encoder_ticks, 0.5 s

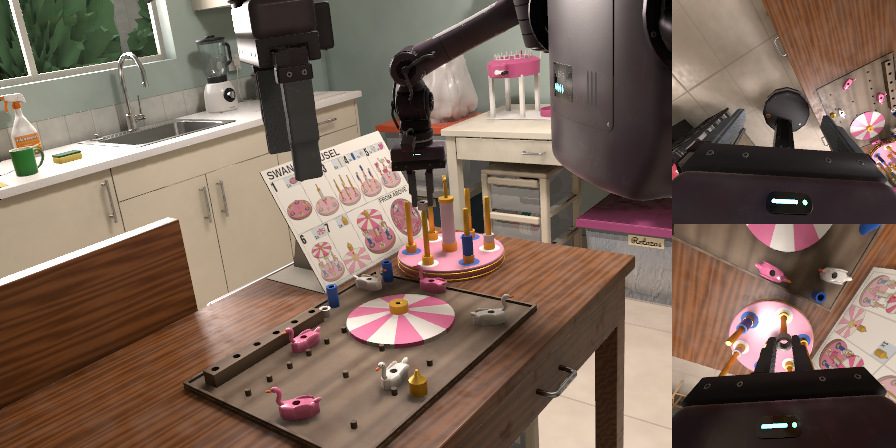R joints 78 112 -101 91 -67 4 -5, 213 -639 173, 0 0 -100, 96 -28 0, 22. L joints 149 30 -126 106 -76 46 167, 444 159 478, 0 0 -100, 21 -98 0, 110. Torso joints 808. Base. Camera 423 702 586, -1 -95 -31, -99 6 -13
2932,3324,900,3081,1281,2094,1995,22,3743,2392,609,3254,1180,2575,3947,110,808,0,0,2048

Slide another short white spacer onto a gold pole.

2915,3287,827,3054,1371,2104,2009,0,3743,2391,609,3254,1180,2575,3947,110,808,0,0,2048
